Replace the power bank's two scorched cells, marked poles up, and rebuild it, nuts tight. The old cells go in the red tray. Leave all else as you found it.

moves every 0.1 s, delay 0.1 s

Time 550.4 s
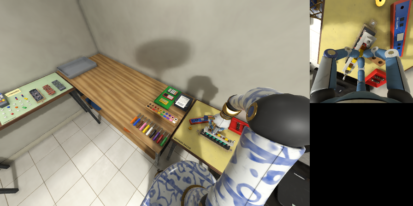C552 R591658319496600491560509579011t500486633i512507633m488506633e558545272

R501503503484501507500i488492491m513494491
R501502502487501506500
R501502501490501504500
R501501500492501503500
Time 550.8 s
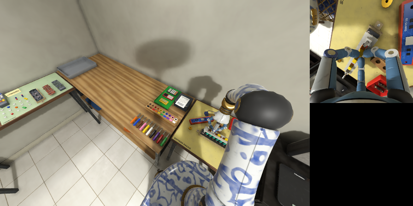C552 R591659320486594468559533574011t500486633i512507633m488506633e561553284

R501501501494500503500
R500503501
R500504500
R499503500
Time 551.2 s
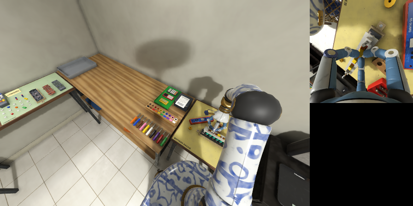C552 R591660320483591462558540571011t500486633i512507633m488506633e563558288

R499502501
R498501501
R498500501501500501500
R499501501504500505500
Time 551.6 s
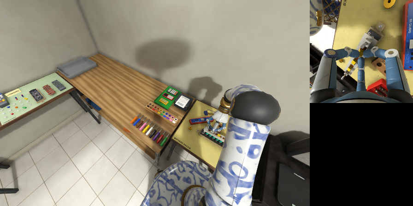C552 R591661320483591462558540571011t500486633i512507633m488506633e563558288

R502502500506500508500
R503501500506500505500
R503500501506500500500t500508494i490492491m511495492
R501499500508500494500t500507495i492493493m510496493
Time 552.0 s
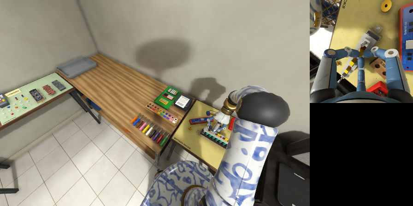C552 R591661321477592469555539574011t500486633i512507633m488506633e566557287

R500499499512500491500
R499499498514500489500m509496494
R498500497514500489500m510496493
R498500497514500489500m509496494
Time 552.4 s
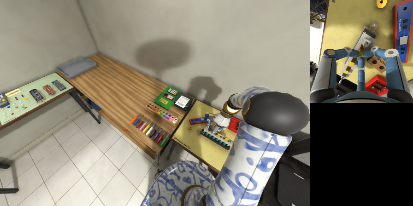C552 R592661321489598485559518579011t500486633i512506633m488507633e563550279

R498500497513500490500t500507496
R499500497508500494500
R499500498
Ri491494493
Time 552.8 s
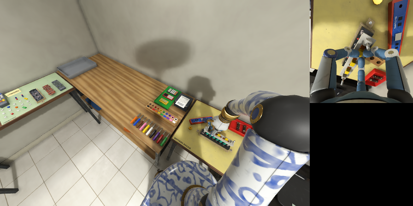C552 R591661320500600500560500580011t500486633i512506633m488507633e558544270

hold
hold
R500501500t500505496i493495494m507497495
Rt500502499i497498498m503499498
R500501500t500499500i501500500m499500500
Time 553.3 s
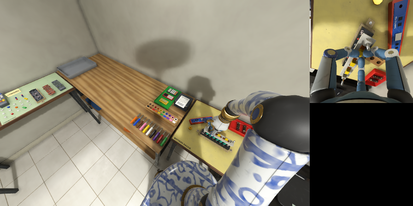C552 R591661320500600500560500580011t500486633i512506633m488507633e558543270

Ri501501500m499501500
R500501500t500498500i502501500m498501500
R500499500t500497500i503502500m497502500
R500493500t500494500i505503500m495503500
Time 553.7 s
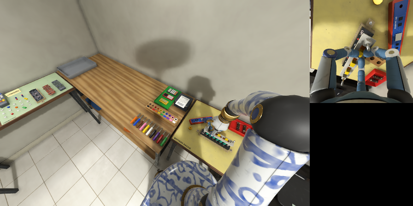C552 R591662320500600500560500580013t500485633i513507633m487507633e558543270

R500485501500499500500t500492500i507505500m493504500
R500479507500493500500t500494500
R499477516500486500500
R498484532500481500500i501501500
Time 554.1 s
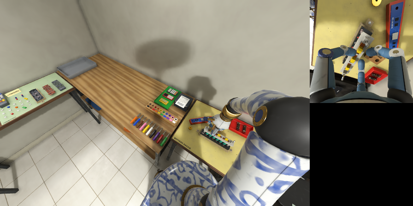C552 R591656321500600500557500582029t500477633i519511633m481511633e557542268

R496494545500479500500
R496504551500478500500
R496510549500476500500e504524535
R497523540500475500500
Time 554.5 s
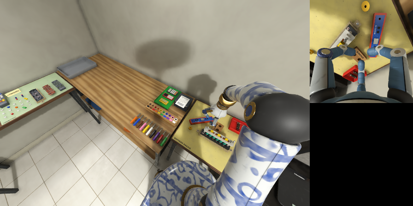C552 R589653337500600500531500595031t500476633i521512633m480512633e559547276

R498535530501474500500
R499539517501478500500
R500534506501484500500
R500524501501490499500
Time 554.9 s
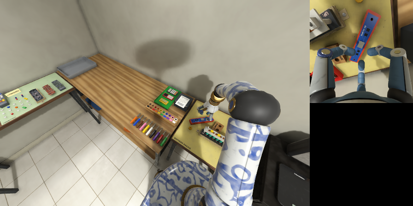C552 R588665350500600499496501600031t500476633i520512633m480512633e562558288

R500515499501494500500
R500506499
R501502499
hold
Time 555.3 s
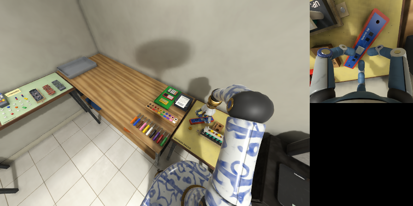C552 R588672351500600500486500599031t500476633i520512633m480512633e564560291

hold
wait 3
R500505500
R500510501
R500512501
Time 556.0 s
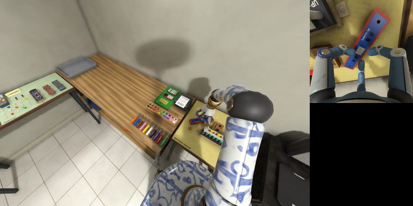C552 R588674351500600500486500599031t500476633i520512633m480512633e564561291

R500509500
hold
R500501500
hold
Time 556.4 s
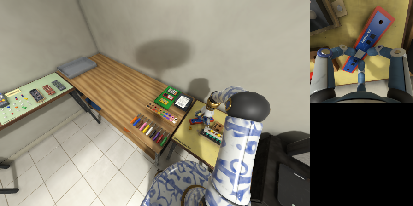C552 R588677351500600500486500599031t500476633i520512633m480512633e564563292

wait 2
R500501500
R500502500
R500502500500500499500
R500502500
R500500500500500500500
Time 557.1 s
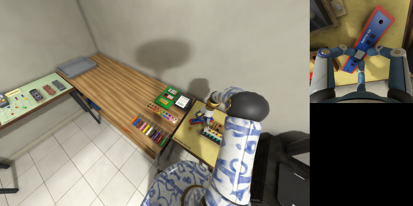C552 R588677351500600500486500599031t500476633i520512633m480512633e564563293

hold
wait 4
Rt500502500i499499500m502499500
Rt500506500i496497500m505497500
hold
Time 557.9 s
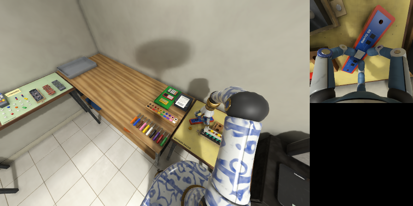C552 R588677351500600500486500599031t500476633i520512633m480512633e564563293

Rt500499500i496498500m505497500
Rt500500499i497499498m503499498
Rt500509494i488493491m512493491
Rt500517489i480489483m520489482
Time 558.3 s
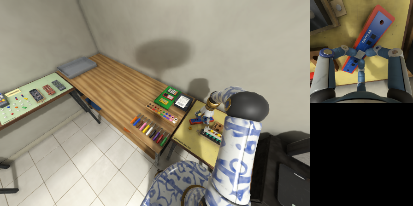C552 R588677351500600500486500599023t500479633i517510633m484509633e564563293

Rt500519487i477487480m522487480
hold
Ri478486480
hold
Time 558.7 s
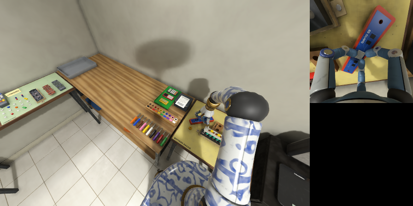C552 R588678351500600500486500599020t500481632i516510632m485509632e564563293

hold
R500496499
R500491499500501500500
R500481500500505500500
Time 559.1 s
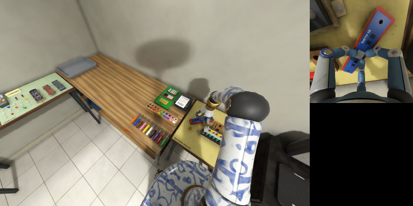C552 R588677351500600500486500599020t500481632i516510632m486509632e564563292

R500471499500510500500
R502460495500517500500
R506454488500523500500
R512458475500527500500
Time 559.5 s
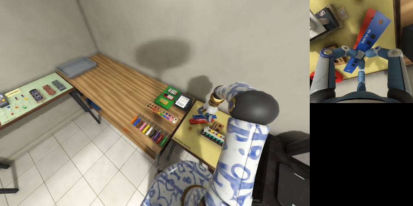C552 R589663349500600500504500600020t500481632i516510632m486509632e562557288

R518469462500527500500
R522483454500525500500
R523493452499523500500
R520499456499519501500
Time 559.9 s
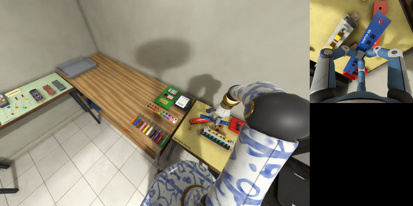C552 R597652334501600501541499591020t500481632i516510632m486509632e560547276

R517500463499515500500
R513500474499511500500
R508500484499507500500
R504500493
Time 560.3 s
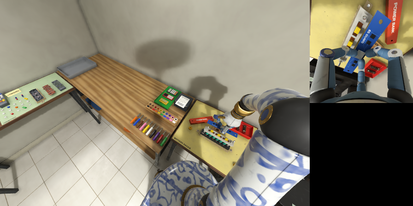C552 R603652320500600500559500581020t500481632i516510632m486509632e561543269

hold
hold
R500500500
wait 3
R497500496i478485480m522487481
R494500491501501501500
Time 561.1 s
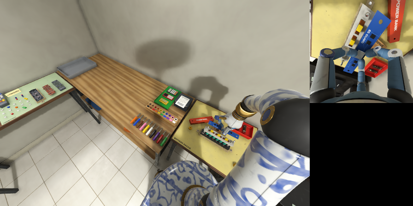C552 R604652319500600500560500580020t500481632i516510632m486509632e561543268

R492500488
R493500488501501501500
R494502491
R497503495
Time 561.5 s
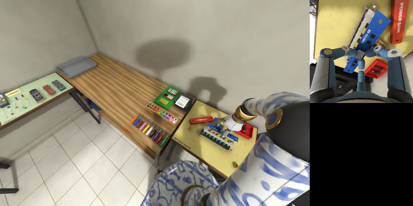C552 R601652315499600501560500580020t500481632i516510632m486509632e560541264

hold
hold
hold
hold
R500501500499501501500
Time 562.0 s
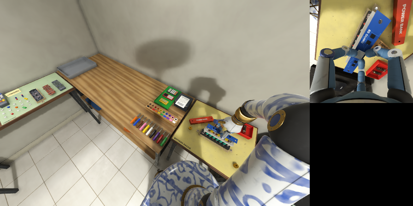C552 R600653313499600501561500580020t500481632i516510632m486509632e560541264

R500501500498501502500
R500501500
R500501500
R500502500
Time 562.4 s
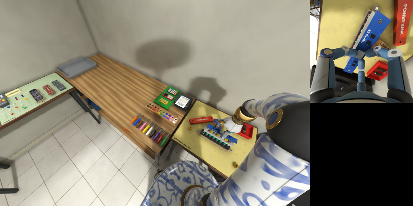C552 R600654313497600499561502579020t500481632i516510632m486509632e560541265

R500502500
Rt500518486i479484480
R500501499
R500503500
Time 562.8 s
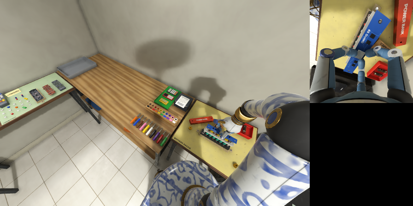C552 R600654313497600499561502579020t500481632i516510632m486509632e561541265

R500504500
R500505500
R500505499
R500505500
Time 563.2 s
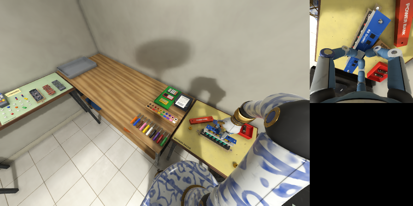C552 R600656313497600499561502579020t500481632i516510632m486509632e561542266

R500504500
R500504500
R500505500
R500505500
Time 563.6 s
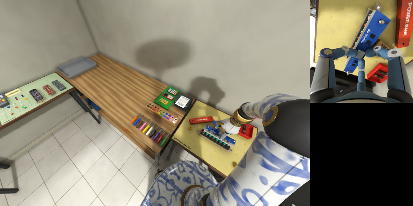C552 R600658313497600499561502579020t500481632i516510632m486509632e562543267

R500504500
R500502499
Ri479484479m521488481
R500500500
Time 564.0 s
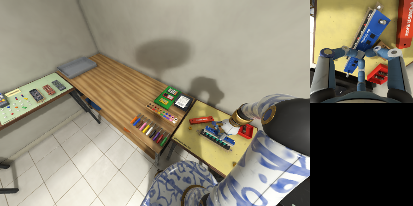C552 R600660313497600499561502579020t500481632i516510632m486509632e562543268

hold
Rt500514489i483487485m517490487
Rt500505497i493495496m506496497
R500501500t500499500i501500500m500500501
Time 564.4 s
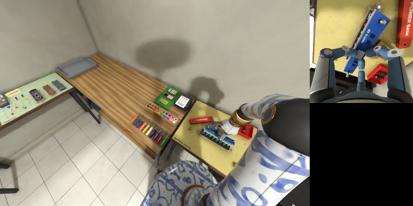C552 R600660313497600499561502579020t500481632i516510632m486509632e562543268

R500500500t500498500i501501500m499501500
R500498500t500498500i502501500m498501500
R500492500t500498500i502501500m497501500
R499485501500499500500t500495500i505503500m494503500
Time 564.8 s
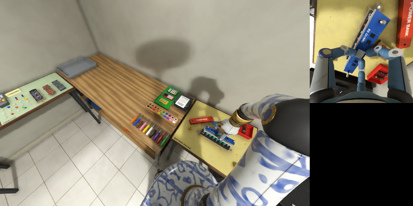C552 R600659313497600499561502579024t500479632i517510632m485510632e562543268

R497483509500494500500t500490501i510505500m489506500
R494486521500489500500t500488504i513507506m486508505
R490492534500485499500t500487509i515508511m485509511
R487497543500483499500t500490509i510506510m489506510
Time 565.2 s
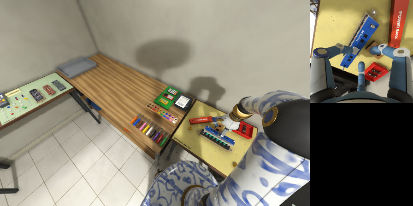C552 R598653319497600499553502585049t500468635i528516636m472516635e561542267

R486500546500482499500t500494506
R486502547500482500500e497516527
R486507545501480500500
R486515543501478499500
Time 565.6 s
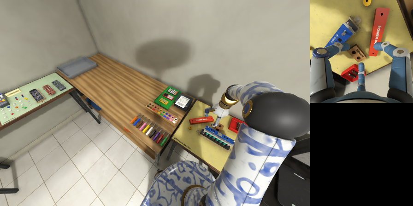C552 R592653338499600498528502596066t500460644i536521644m464521643e560548277

R489526535502478499500t500499500
R493534526502478500500
R496535514501482500500
R498531506501487500500
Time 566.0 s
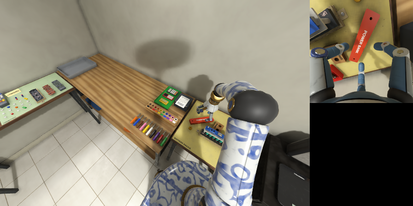C552 R588665352500600499497501600067t500459643i536521644m464521643e561557288

R499521501501491500500
R501512499501495500500
R501506499501498499500
hold
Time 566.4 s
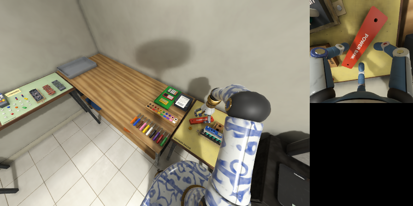C552 R588673352500600500486500599067t500459643i536521644m464521643e564562292

R500500500500500500500
hold
hold
hold
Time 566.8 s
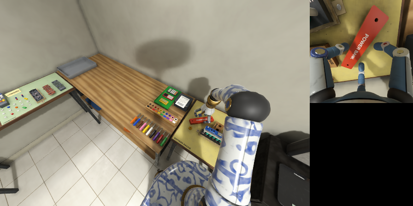C552 R588673352500600500485500599067t500459643i536521644m464521643e564562292

R501504500
R501510500
R501513500
R500514500
R500511500
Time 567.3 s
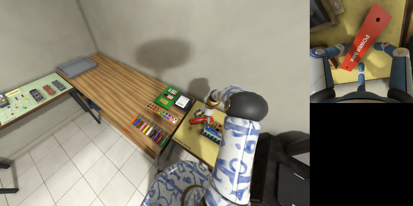C552 R588677352500600500486500599067t500459643i536521644m464521643e564564293

R500508500
R500504499
hold
hold
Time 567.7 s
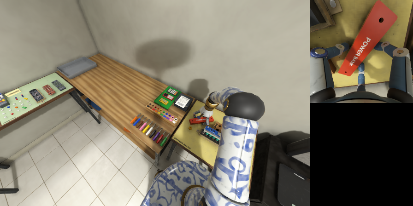C552 R588680352500600500486500599067t500459643i536521644m464521643e565566295

R500501500t500502498i498498497m503498497
R500503500t500506493i493496490m508495490
R500504500t500511490i492495492m508495492
R500504500t500508497i497498500m503498500
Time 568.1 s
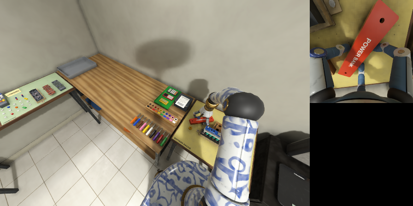C552 R588681352500600500486500599059t500462641i533519640m468519640e565566295

Rt500504501i495497502m504497502
Rt500506501i491494500m508494500
Ri491493497m509494497
R500501500t500508497i493494496m508494496
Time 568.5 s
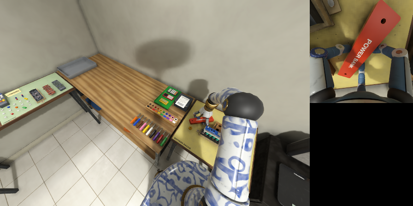C552 R588682352500600500486500599051t500465639i527517639m472517639e565566295

Rt500508496i495494496m505494496
Ri496494496
Rt500509496i497494497m503494497
hold
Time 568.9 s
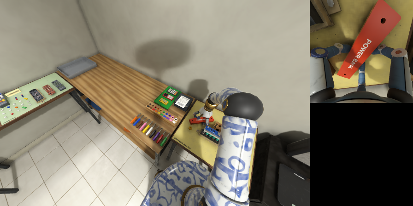C552 R588682352500600500486500599046t500465638i525516637m476516637e565566295

R500499500
R500496500
R500491500500501500500t500509497i498494498m502494498
R500482500500505500500
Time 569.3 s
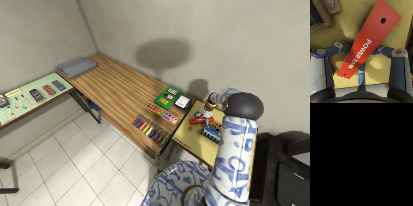C552 R588681352500600500486500599046t500465638i525516637m476516636e565566295

R500473500500509500500
R500462499500513500500
R502454497500516500500i499493498m501493498
R505452490500520500500
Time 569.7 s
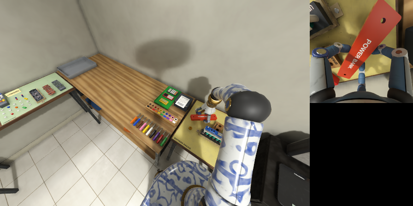C552 R588668352500600500500500600047t500464638i525516636m476516636e563561291

R510456481500523500500
R516467469500523500500
R521479461500522500500
R523491456500520501500
